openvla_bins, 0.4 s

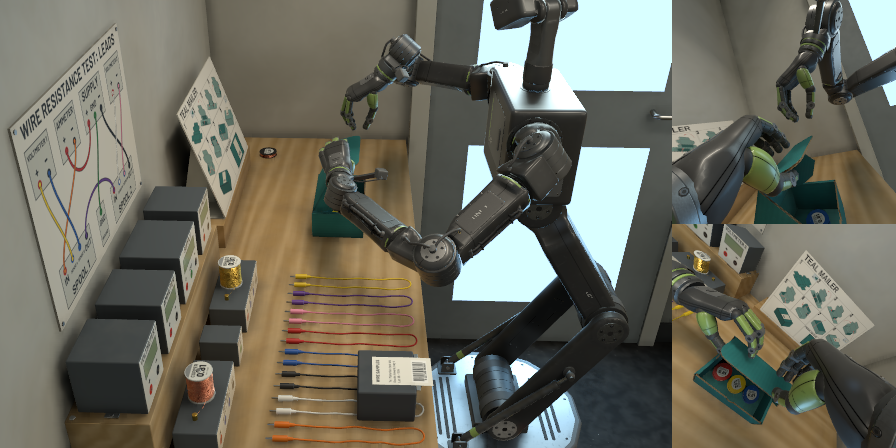R 62 -260 1910, -4 84 54, -100 0 -8, 16, tips 15 31 124, 21 63 125, 4 62 125, -13 63 122, -27 65 109. L 29 -166 1873, 17 5 98, 28 96 -9, 35, tips 15 -22 124, 21 -71 125, 4 -72 125, -13 -72 122, -28 -74 109. Base. Camera 1051, 0 -85 -53

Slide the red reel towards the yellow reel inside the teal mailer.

128 128 128 128 128 128 41 128 128 128 128 128 128 128 128 128 128 128 128 128 128 128 105 115 122 126 148 96 91 128 128 128 128 128 128 128 128 128 128 128 128 128 128 128 128 128 128
